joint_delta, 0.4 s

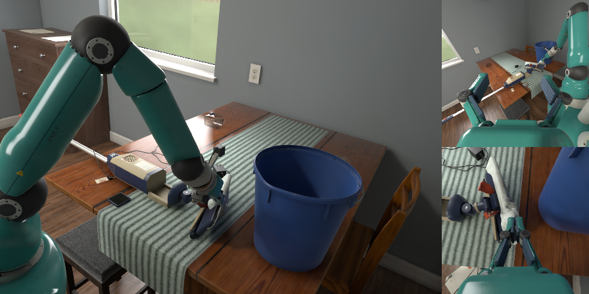R joints 86 6 128 102 28 34, 199 -633 146, 50 -44 -74, -61 -79 6, 1. L joints 14 -11 119 67 85 57, 348 121 501, 19 -98 -7, -97 -17 -20, 96. Torso joints 516. Camera -508 -458 659, 87 -21 -44, -19 -98 9

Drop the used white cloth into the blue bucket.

R428493407334437732499
